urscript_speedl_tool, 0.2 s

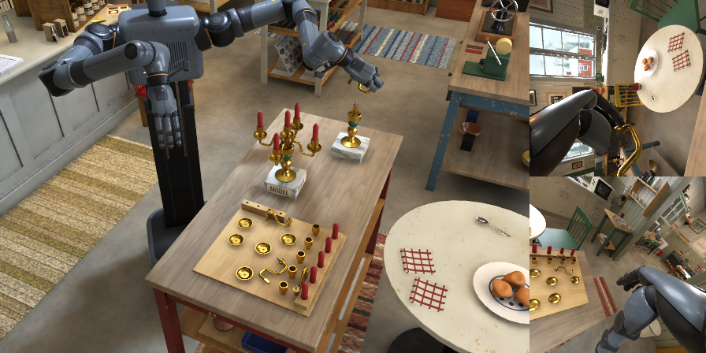R -271 778 1161, 0 100 0, 25 0 -97, 96, tips 17 -13 122, 29 106 123, 6 107 125, -18 107 121. L 356 775 1432, 50 72 47, -70 1 72, 9, tips 17 -34 123, 25 -60 125, 6 -59 124, -14 -43 56. Base. Camera 1205, 0 63 78, 100 0 0

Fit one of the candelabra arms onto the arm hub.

speedl(in_tool([-0.005, 0.002, 0.001, 0.00, 0.00, 0.00]), a=5) # right
rq_move(0) # right
set_thumb([0.000, 0.000, 0.000]) # right
set_index([0.000, 0.000, 0.000]) # right
set_middle([0.000, 0.000, 0.000]) # right
set_ring([0.000, 0.000, 0.000]) # right
speedl(in_tool([0.002, -0.005, -0.004, 0.00, 0.00, 0.00]), a=5) # left
rq_move(255) # left
set_thumb([0.000, 0.000, 0.000]) # left
set_index([0.000, 0.000, 0.000]) # left
set_middle([0.000, 0.000, 0.000]) # left
set_ring([0.000, 0.000, 0.000]) # left
set_base([-0.053, -0.001, 0.25])
